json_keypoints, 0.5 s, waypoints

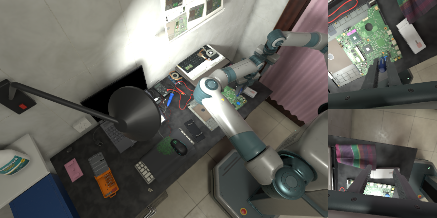R 497 -349 148, 0 0 -100, -100 1 0, 61. L 476 -159 118, 0 1 -100, -36 -93 0, 19. Base. Camera 252 577 1131, 39 -27 -88, -65 -76 -5
{"right": {"points": [497.1, -349.2, 267.6, 537.3, -349.1, 147.5, 456.8, -348.3, 147.6]}, "left": {"points": [476.2, -160.0, 238.3, 469.1, -177.7, 118.3, 483.2, -141.1, 118.4]}, "base": [0.0, 0.0, 0.000]}

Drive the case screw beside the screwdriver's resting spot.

{"right": {"points": [497.2, -349.3, 267.6, 537.5, -348.9, 147.6, 457.0, -348.4, 147.6]}, "left": {"points": [475.3, -161.2, 235.4, 465.2, -161.1, 115.4, 485.2, -161.9, 115.4]}, "base": [0.2, -0.4, 0.001]}
